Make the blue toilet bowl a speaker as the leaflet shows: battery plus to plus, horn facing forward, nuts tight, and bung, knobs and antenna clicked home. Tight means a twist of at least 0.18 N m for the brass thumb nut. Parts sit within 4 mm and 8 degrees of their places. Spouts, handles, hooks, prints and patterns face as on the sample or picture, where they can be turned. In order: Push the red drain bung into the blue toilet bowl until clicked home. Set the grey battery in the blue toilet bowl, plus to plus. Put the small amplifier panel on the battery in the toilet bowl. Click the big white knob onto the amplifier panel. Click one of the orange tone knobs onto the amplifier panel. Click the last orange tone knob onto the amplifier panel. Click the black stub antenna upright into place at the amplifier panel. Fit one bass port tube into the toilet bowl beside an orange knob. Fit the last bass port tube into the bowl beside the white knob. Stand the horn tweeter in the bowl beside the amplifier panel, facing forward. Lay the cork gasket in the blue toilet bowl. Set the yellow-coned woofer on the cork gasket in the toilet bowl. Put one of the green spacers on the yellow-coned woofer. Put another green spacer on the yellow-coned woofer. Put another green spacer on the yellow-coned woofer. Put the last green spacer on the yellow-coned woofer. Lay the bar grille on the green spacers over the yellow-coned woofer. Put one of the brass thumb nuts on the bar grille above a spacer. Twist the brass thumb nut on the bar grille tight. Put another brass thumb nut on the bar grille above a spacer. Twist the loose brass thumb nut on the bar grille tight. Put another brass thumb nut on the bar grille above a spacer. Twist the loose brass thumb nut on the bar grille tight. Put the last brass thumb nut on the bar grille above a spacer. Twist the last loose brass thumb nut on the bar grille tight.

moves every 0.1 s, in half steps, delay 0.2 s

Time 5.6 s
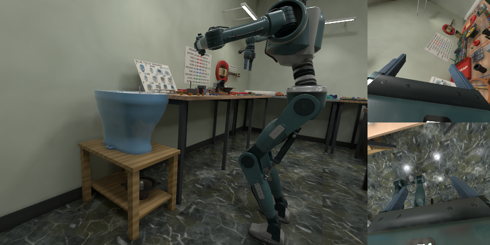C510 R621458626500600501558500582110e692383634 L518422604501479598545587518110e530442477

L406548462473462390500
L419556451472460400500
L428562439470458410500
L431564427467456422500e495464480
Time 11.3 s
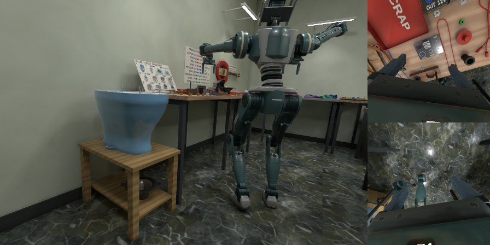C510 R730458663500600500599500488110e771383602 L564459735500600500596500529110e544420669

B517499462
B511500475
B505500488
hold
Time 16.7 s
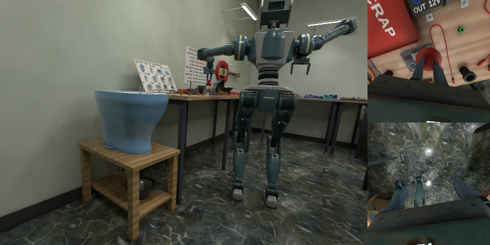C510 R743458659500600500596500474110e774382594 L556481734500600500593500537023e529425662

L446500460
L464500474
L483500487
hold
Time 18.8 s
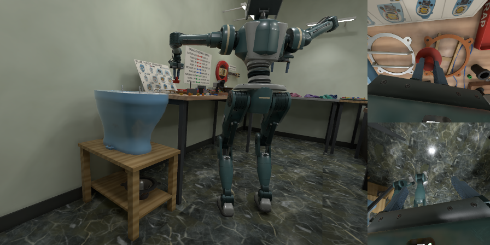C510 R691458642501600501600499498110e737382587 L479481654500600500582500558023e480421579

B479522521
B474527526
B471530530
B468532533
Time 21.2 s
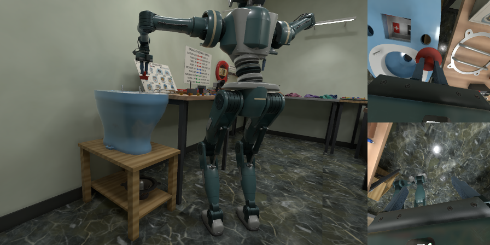C510 R635458621500600501597500523110e694382579 L428480570499600500564500577023e449417498

L507504424
L506506432
L505514424498498498500e532482444
L504524414498496498500
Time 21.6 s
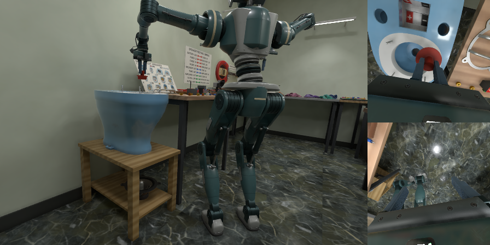C510 R635458621500600501597500523110e694382579 L429480555499600500563500578023e455410484

L506542414500496500500
L505558424500496500500
L503562452
L501558480
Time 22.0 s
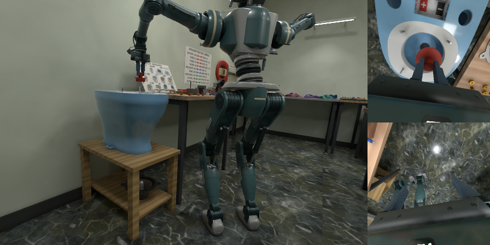C510 R635458621500600501597500523110e694382579 L431487537500600500561500579023e462406474

L500550494
L500540498e491514507
L500534500e491512509
L500528502e491506511
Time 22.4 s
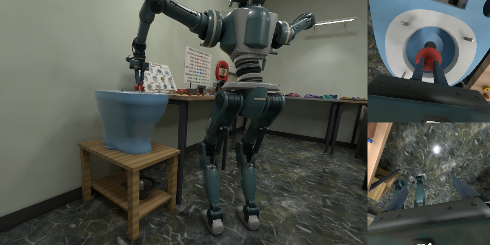C510 R635458621500600501597500523110e694382579 L431500532500600500560500580023e461408475

L500518500e496506504
Le500502498
hold
hold
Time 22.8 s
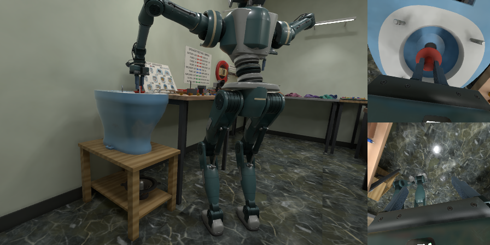C510 R635458621500600501597500523110e694382579 L431505532500600500560500580023e459409477

hold
hold
L502514502
L504530502
L506542502
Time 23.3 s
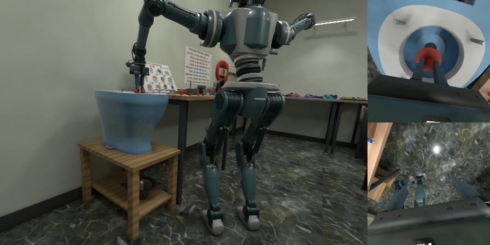C510 R635458621500600501597500523110e694382579 L431506532500600500560500580023e459409477

L508544503
L508544503
L506542502
L506540502
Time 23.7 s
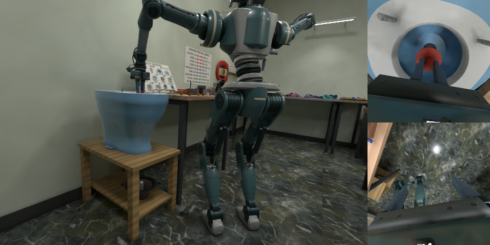C510 R635458621500600501597500523110e694382579 L432514533500600500560500580023e456411482

L504538500
L502532500
L500526500
L500524500
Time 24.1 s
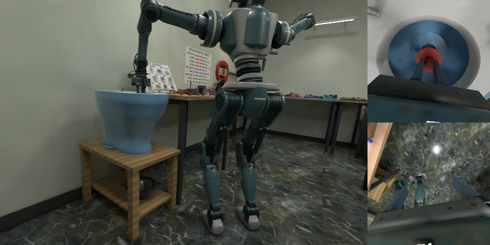C510 R635458621500600501597500523110e694382579 L433523533500600500560500580023e453414487

L500524500
L500524500
L500524498
L502528500
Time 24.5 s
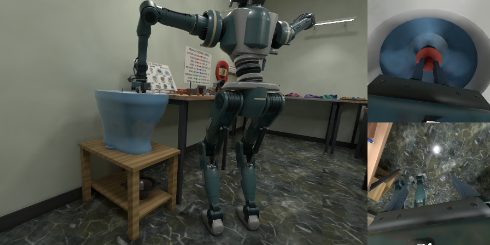C510 R635458621500600501597500523110e694382579 L433528533500600500560500580023e452416490

L500530500
L500528502
L500524500
L500522500
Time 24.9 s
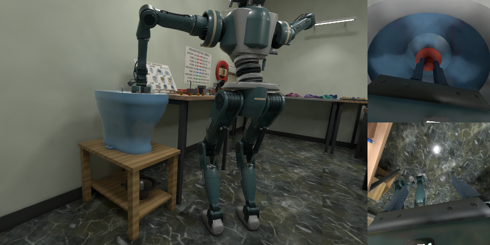C510 R635458621500600501597500523110e694382579 L433534533500600500560500580023e450418495

L500524500
L500526500500500500500
L500524500
L500518500
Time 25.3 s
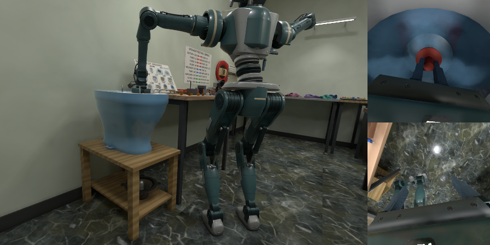C510 R636458621500600501597500523110e694382580 L433536533499600500560500580023e449419496

L500510500
hold
hold
hold
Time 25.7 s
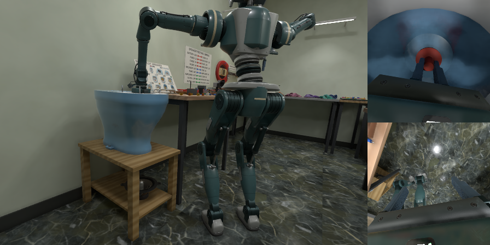C510 R635458621500600501597500523110e694383580 L433536533500600500560500580023e450419495

hold
L498502500
hold
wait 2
L500500500
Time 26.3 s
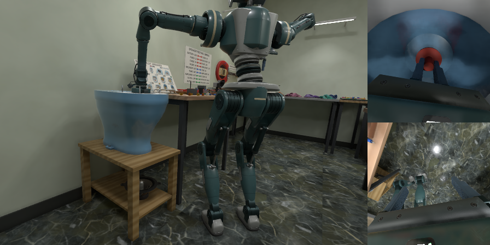C510 R635458621500600501597500523110e694382579 L433536533500600500560500580023e450419495

hold
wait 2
L500500500500500500510
L500500500500500500509
hold
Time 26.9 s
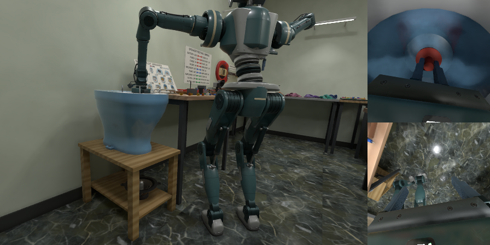C510 R635458621500600501597500523110e694382579 L433536533500600500560500580023e450419495

hold
L500498500
L500490502
L500480502
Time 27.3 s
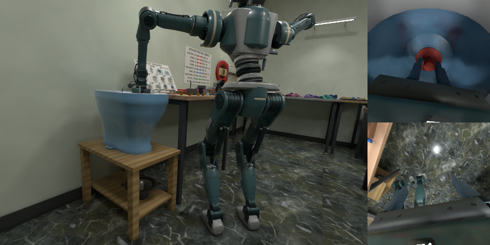C510 R635458621500600501597500523110e694382579 L433535533500600500560500580032e450419495

L502472502
L502472500
L500484500
hold
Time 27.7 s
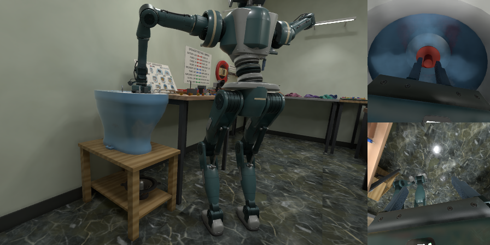C510 R635458621500600501597500523110e694382579 L433530533500600500560500580032e451416491

L500500500
L500500498500500500468
hold
hold
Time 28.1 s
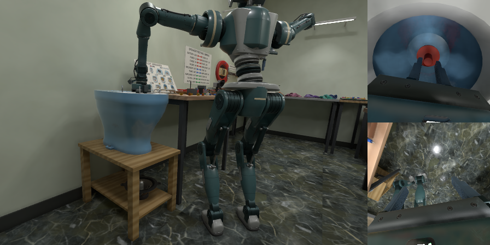C510 R635458621500600501597500523110e694382579 L433530533500600500560500580028e451416491

L500500500
hold
hold
L500502500
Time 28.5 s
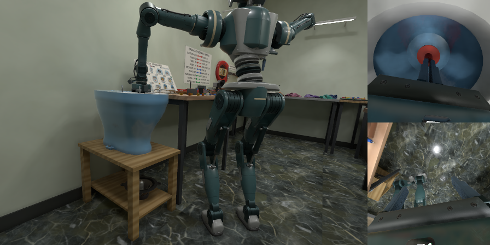C510 R635458621500600501597500523110e694382579 L433530533500600500560500580000e451416491

L500508500
L500516500
L500520500
L500522500
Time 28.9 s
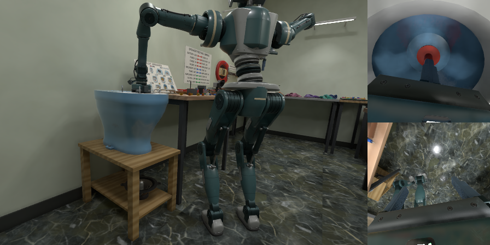C510 R635458621500600501597500523110e694382579 L433531533500600500560500580000e451416492

L500530500
L500536500
L500536500
hold
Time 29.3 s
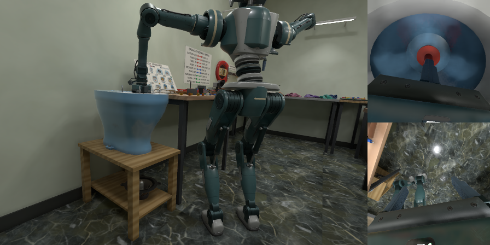C510 R636458621500600501597500523110e694382580 L433531533499600500560500580000e451417493

hold
L500518500
L500496500
L500458502
L500416502
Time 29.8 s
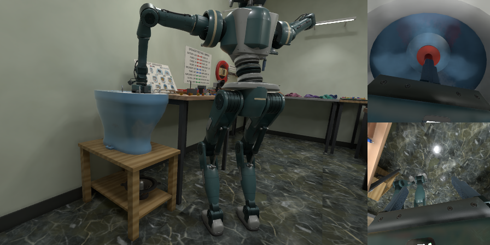C510 R635458621500600500597500523110e694383579 L433531533500600500560500580000e451416492

L500392500e534462438
L500392500500502500500e536472440
L502392504500512500500
L507394509500524500540
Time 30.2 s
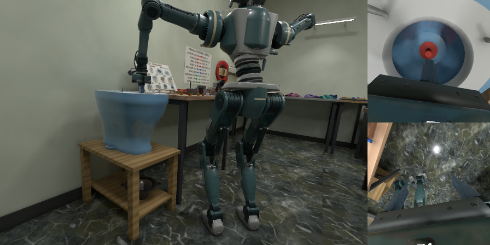C510 R635458621500600501597500523110e694383579 L433511533499600500561500580000e457409480

L517400517498534498540
L528408528498536498540
L543420543500538500540
L554436556500538500540
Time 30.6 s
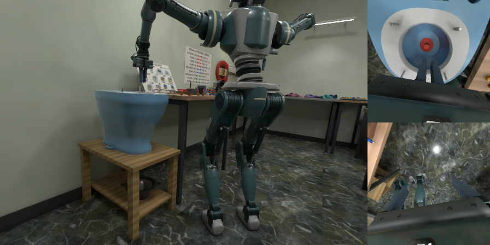C510 R635458621500600501597500523110e694382579 L437489537500600500576500565020e462405474

L564454566500538498533
L570470571500538498500e469524538
L573484573500536500500e463534550
L573494577500534500500e458536565
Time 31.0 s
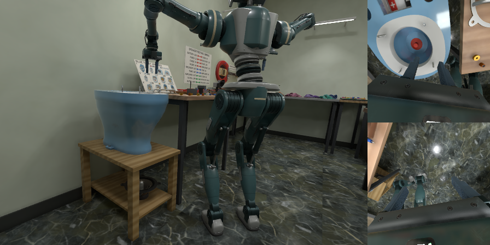C510 R635458621500600501597500523110e694382580 L450478550500600500591500541056e459407478

L575500579500534500500
L577500577500532498500
L577500577500532498500
L577500579502532500500
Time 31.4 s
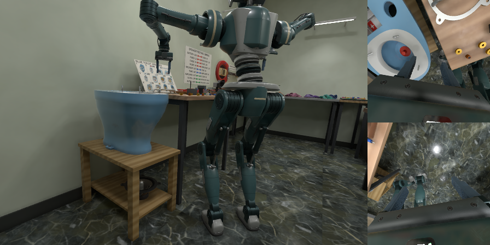C510 R635458621500600501597500523110e694382580 L466477567500600499599500516062e450415495

L577502579502530500500
L577502577500530500500
L575500577500532500500
L577500579500534498500
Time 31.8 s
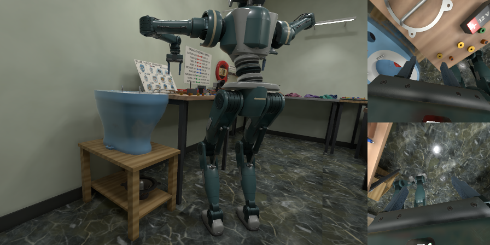C510 R635458621500600501597500523110e694382580 L483478584499600500600501493062e446425519

L577502579500534498500
L577506577500534500500
L577510575502534500500
L573516573502534500500
